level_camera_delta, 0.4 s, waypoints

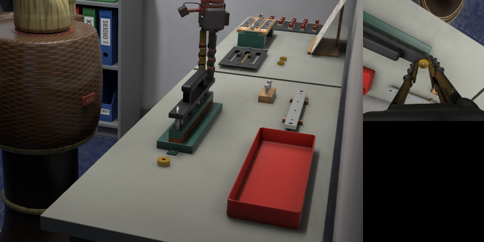R 96 451 1565, 1 100 0, -23 0 97, 27. Base. Camera 574, 2 36 93, 100 -5 0

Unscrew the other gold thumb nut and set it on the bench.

R501500500499389500492 B500500500
